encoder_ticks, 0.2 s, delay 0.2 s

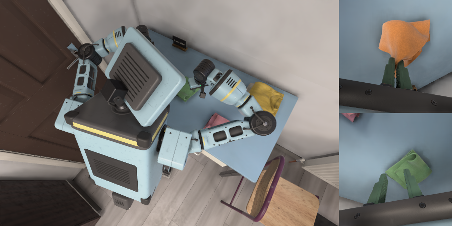R joints 135 65 -79 130 104 -95 35, 408 -255 973, 13 11 -99, -52 85 2, 34. L joints 132 22 -89 83 86 -93 0, 605 107 931, 19 8 -98, 85 48 20, 5. Torso joints 322. Base. Camera -52 -324 1746, 34 21 -92, 30 -95 -10
3581,2784,1154,3521,3231,968,2452,34,3545,2294,1031,2992,3026,986,2051,5,322,0,0,2048

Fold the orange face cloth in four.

3582,2779,1154,3519,3232,964,2454,34,3547,2264,991,3185,2958,985,2272,5,322,0,0,2048
